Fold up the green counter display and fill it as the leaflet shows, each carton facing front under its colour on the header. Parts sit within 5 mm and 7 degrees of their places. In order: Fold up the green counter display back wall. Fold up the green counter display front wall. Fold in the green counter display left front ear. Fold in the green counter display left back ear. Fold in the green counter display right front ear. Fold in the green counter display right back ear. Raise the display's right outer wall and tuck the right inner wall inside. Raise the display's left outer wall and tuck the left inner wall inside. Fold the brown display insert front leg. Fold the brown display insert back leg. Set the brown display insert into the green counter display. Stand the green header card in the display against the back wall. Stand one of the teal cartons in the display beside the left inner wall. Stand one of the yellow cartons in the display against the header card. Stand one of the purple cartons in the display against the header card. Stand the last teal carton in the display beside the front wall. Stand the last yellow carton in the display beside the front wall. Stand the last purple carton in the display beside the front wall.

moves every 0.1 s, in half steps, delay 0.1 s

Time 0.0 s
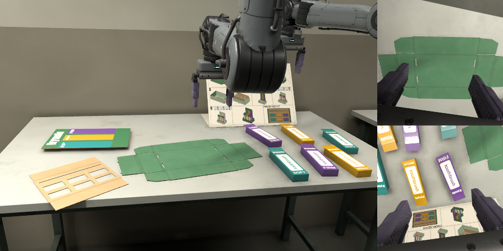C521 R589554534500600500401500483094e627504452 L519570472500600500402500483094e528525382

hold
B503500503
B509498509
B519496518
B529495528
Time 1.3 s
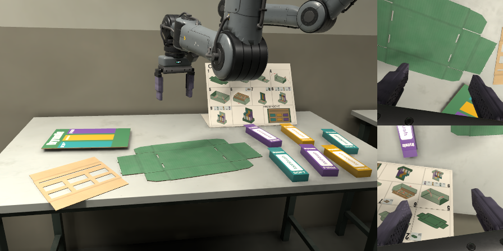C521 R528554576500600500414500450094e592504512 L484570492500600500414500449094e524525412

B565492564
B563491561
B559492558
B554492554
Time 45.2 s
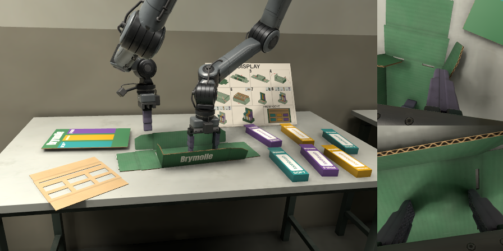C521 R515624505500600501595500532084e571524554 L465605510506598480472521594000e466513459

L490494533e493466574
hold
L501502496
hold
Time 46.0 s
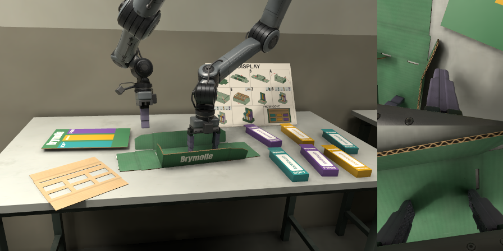C521 R515624505500600501595500532084e571524554 L462612518509596474472527592000e469508473

L483550468
L485528454
L491512448500498500500
L499502448
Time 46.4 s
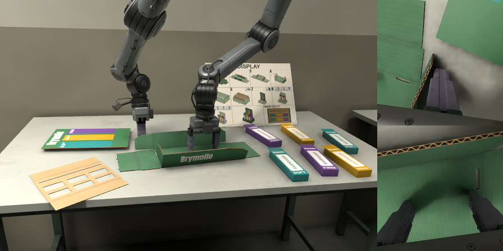C521 R515624505500600501595500532084e571524554 L459621510508596474472527592000e468510468

L505498452503500501500
L513496456508500504500
L522496457514500504500
L531494460519500506500
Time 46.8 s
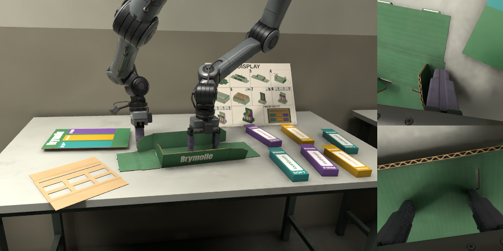C521 R515624505500600501595500532084e571524554 L460621501507597478471523593000e464514449

L542494469523500507500
L553498480528500508500
L556500492525500506500
L556504503
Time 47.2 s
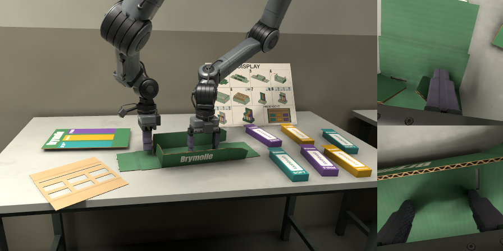C521 R515624505500600501595500532084e571524554 L469620495501600496470504595000e464515428

L550508517504500501500
L547512533
L537512542
L523508549
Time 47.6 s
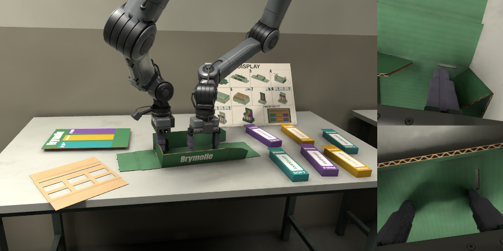C521 R515624505500600501595500532084e571524554 L480621500500600500470500595000e469518432

L514504542
L507502521
L502500506502500499500
hold
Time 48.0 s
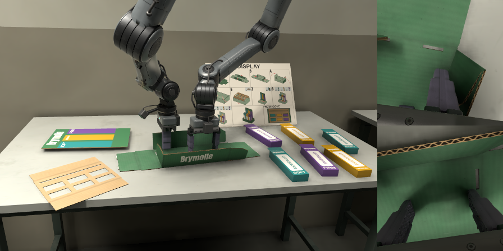C521 R515624505500600501595500532084e571524554 L482622506500600499470501595000e470519437

hold
L491502472
L477504442
L458508438
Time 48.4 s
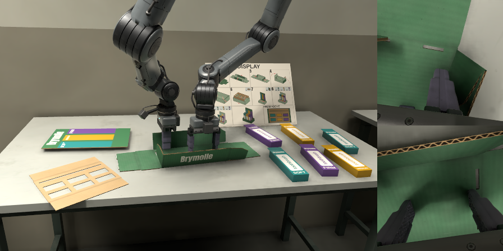C521 R515624505500600501595500532084e571524554 L481622502500600500470500596000e468518431

L451506459
L445502480493500498500
L449492492486500496500
L466462501488500496500
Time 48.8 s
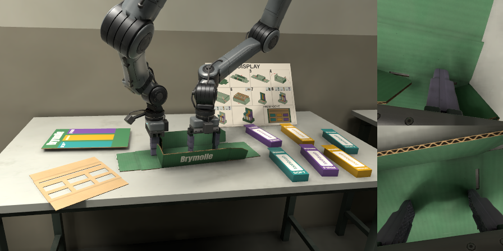C521 R515624505500600501595500532084e571524554 L470623495501600497470503595000e464515431

R506510500 L485436499
R506498500 L497428497
R506482500500502500460 L505434496503502501540
R503464497501516504460 L509458497503516501540
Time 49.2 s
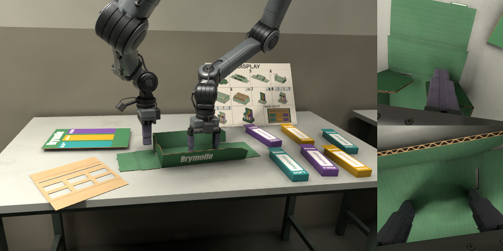C521 R516623505500600501595500532084e572524555 L467610495502600494471507595000e461513428

R500456494502530506460 L509486495500530500540
R503454495504536505500 L509500497502536499540
R503454495504536505460 L509502497502538499540
R502454493504538507460 L507500496502538499527
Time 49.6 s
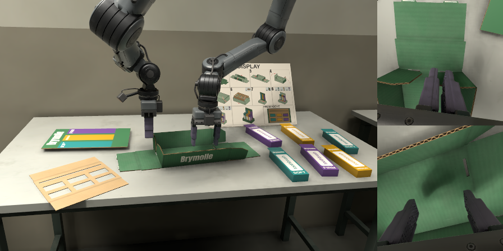C521 R516613504496600503599503510057e580526554 L469606494501600495493505600025e459511427

R505456496504538507460 L508500497501536497500
R513460502503536508460 L507500496501536497500
R523468507502536506464 L508500497502538499500
R530476501504538505500 L509500497502538499500
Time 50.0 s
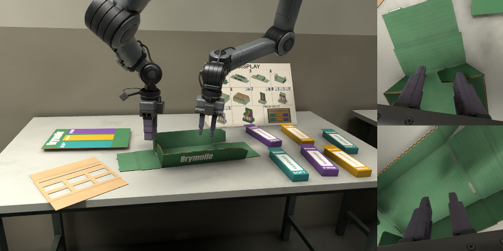C521 R519604504492599507598509482014e589527553 L470606493501600496521504598044e457509427

R532486487504538507500 L509500495500536500500
R530496475504536507500 L507500496502536499500
R528502472504536505500 L508500497502536499500
R528504465502538506500 L507500496502536499500
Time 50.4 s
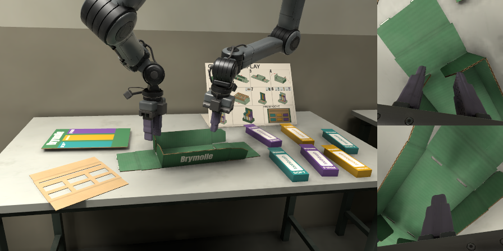C521 R525601501490599512588514455000e591526556 L472606492500600497548503588044e455507426

R531504467503538508500 L508500497502536499500
R531506467503536508500 L508500497502538499500
R531506467504536505500 L507500496502538499500
R530504465504536505500 L506498494502536499500
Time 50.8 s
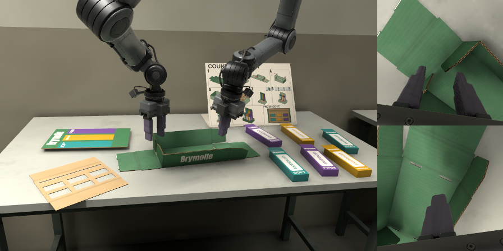C521 R532602493489598517571520432000e587526555 L474606492500600498571501570044e453506426

R530504465503536508500 L509498495502536499500
R530504469503538508500 L510500499502536499500
R532504468504538505500 L508500497502536499500
R533504466504536505500 L507500496500536500500
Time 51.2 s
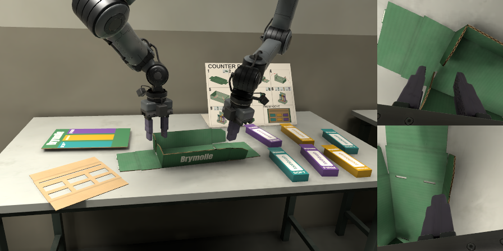C521 R539603486490597523547525415000e582527551 L476606491500600500588500548044e451504426

R528504465502534506500 L507508496500534500461
R517502482501522504500 L506546500502522499500
R506500494 L502582499
L500562500
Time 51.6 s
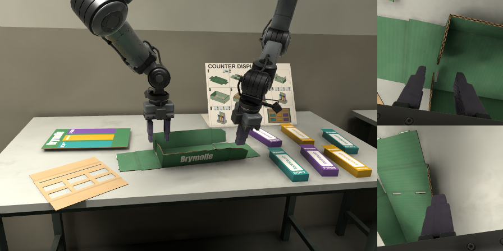C521 R544604480492596526528528408000e581528547 L477613490500600500596500529042e453506429

L500520500
hold
hold
hold
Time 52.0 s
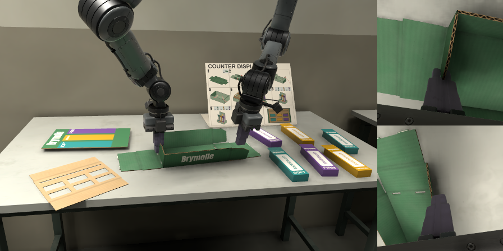C521 R544604480492596526529528408000e581528547 L477618490500600501596500529002e454507429

L500502500
L500508500
L500514500
L501520502
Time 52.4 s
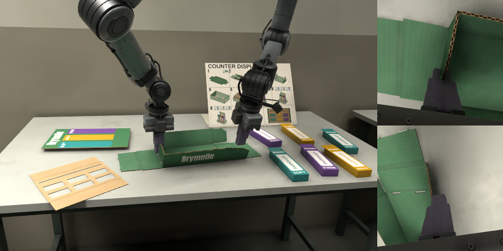C521 R544604480492596526529527408000e581527547 L477619490500600501596500529003e454507429

L500522500
L501524502
L502526499
R503500501 L502530499
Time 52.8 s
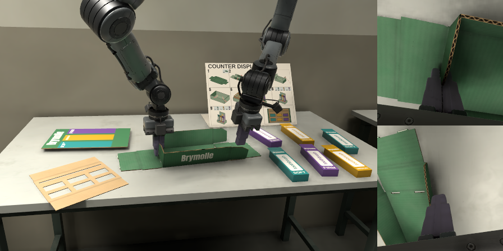C521 R544604480492596526529527408000e581527547 L476621490500600501596500529007e455508430

L502528499
L502520499
L502516499497500499497
hold
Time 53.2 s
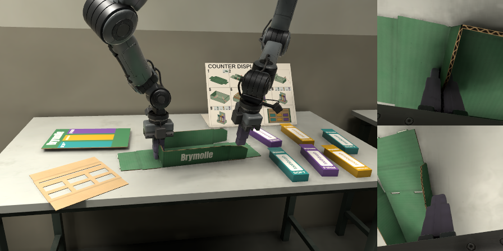C521 R544604480492596526529527408000e581527547 L476624490500600501596500529007e456509431

hold
hold
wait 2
R508542504
R513580506
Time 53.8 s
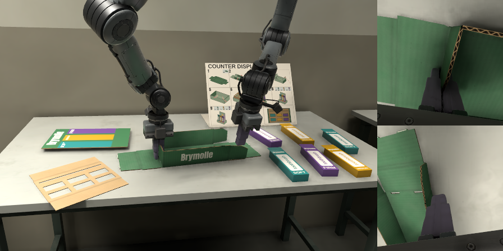C521 R544607480492596526529528408000e581528546 L476624490500600500596500529006e456509431

R516578516
R518558528
R518534542
R515512550
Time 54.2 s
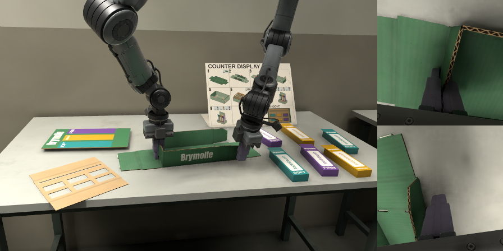C521 R547621486492596526529528408000e583528547 L476624490500600500596500529006e456509431

R506500551
R501498546499502498500
R492496545495502497500
R484494541488500496500 L502514499500500500500
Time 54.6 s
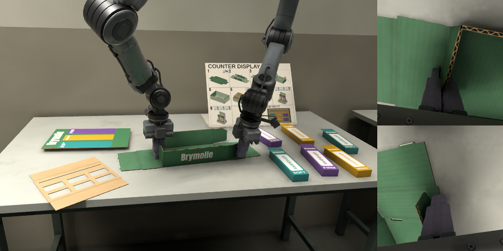C521 R547620496493597524528525408000e587526555 L476624490500600500596500530006e456509432

R473492539481500494500
R462492532477500493500
R453496524475500494500
R448500515475500494500
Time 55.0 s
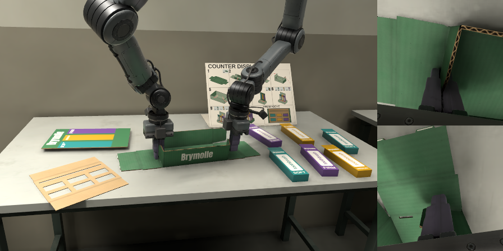C521 R539619502498600508530508405000e599526555 L476624490500600500596500530006e456509431

R448504502484500495500
R453506490493500498500
R456508477
R461510466e452508476
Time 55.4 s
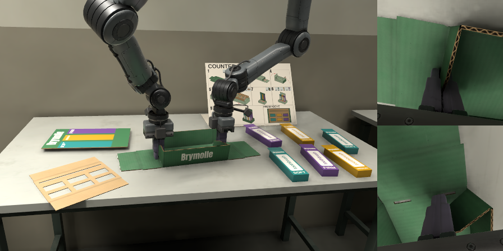C521 R529621500500600500530500405000e596528547 L476624490500600500596500530006e456509431

R473508458
R483504461
R496502476
R501502497
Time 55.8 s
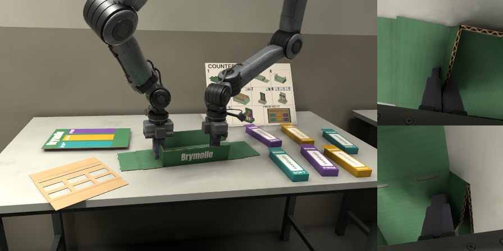C521 R524622493500600500530500405000e589529542 L476624490500600500596500530006e456509432

R514502529
R528504552
R542506551
R552506535
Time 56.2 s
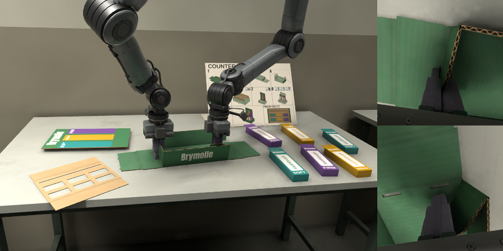C521 R529623501500600500530500405000e595528548 L476624490500600500596500530006e456509431

R554502518507500502500
R551492506514500504500
R535464503511500503500
R520438504
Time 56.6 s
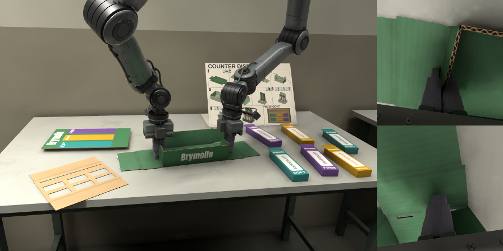C521 R540619503498600507530507405000e601526555 L476624490500600500596500529006e456509431

R505428503
R494432506497502499500
R483456531491500497500
R477484558484500495500e553502442
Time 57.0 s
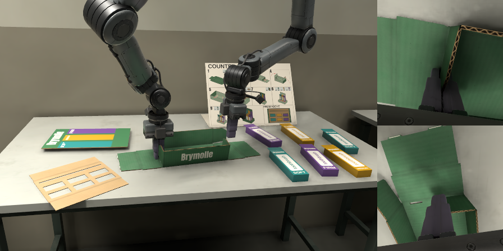C521 R538606506499600503529503405000e610525553 L476624490500600500596500529006e456509432

R475496571481500494500
R476498573481500494500
R477498575481500494500
R475496582481500494500
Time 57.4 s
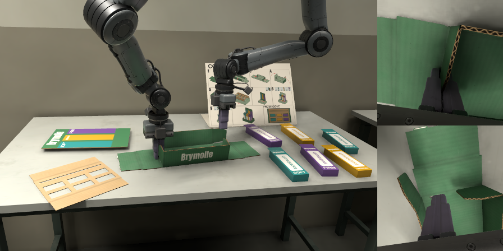C521 R532605522503599488530487405000e613527532 L476624490500600500596500529006e456509431

R475496584481500494500
R475496582480502492500
R481496557485500494500e400498447
R490496522
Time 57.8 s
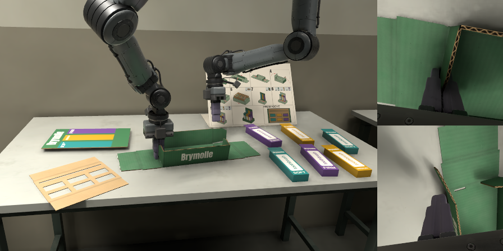C521 R527604537507596473529472408000e590528514 L476624490500600500596500529006e456509431

R501498508501500497500
hold
R499500503
R499526503
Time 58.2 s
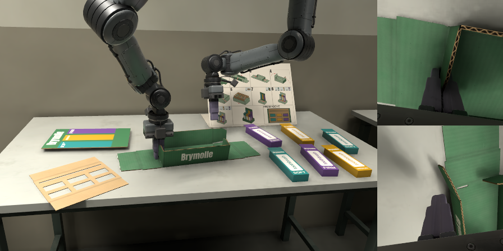C521 R527604538508596473528472408000e590528514 L476624490500600500596500529006e456509431

R497564505500498500500
R509578508
R523568501
R533546485
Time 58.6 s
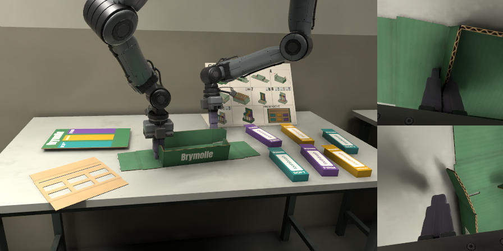C521 R529618538509596474529472409000e596529530 L476624490500600500596500529006e456509431

R539522472
R535506467
R527498466
R520496464504500501500
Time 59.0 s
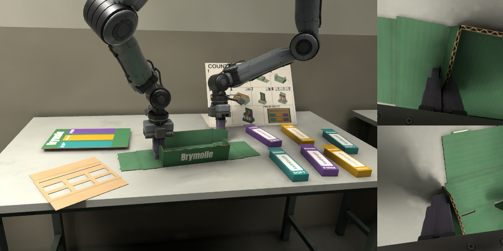C521 R536621531508596474529472408000e604528529 L476624490500600500596500529006e456509431

R515496461509500503500
R504494456516500505500
R492490452521500508500
R478492453524500509500
